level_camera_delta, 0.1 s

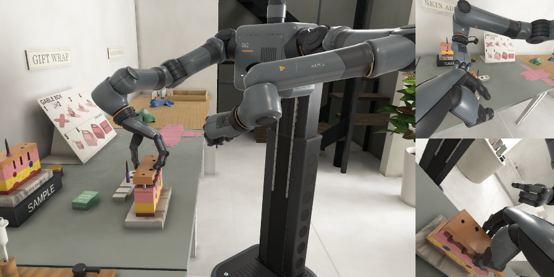R -166 325 780, 1 97 -26, 100 -1 1, 44, tips 17 15 124, 26 76 125, 6 76 125, -15 72 121. L 40 247 791, 12 70 71, 99 0 -16, 7, tips 17 -30 124, 25 -63 125, 6 -43 75, -13 -40 66. Base. Camera 471, 0 30 95, 100 -1 0

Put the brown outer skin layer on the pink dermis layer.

R500509500500500500486t502527494i499484497m500490498r500497499 L500500500500500500499t499500499i500500500m500500500r500500500 B500500500
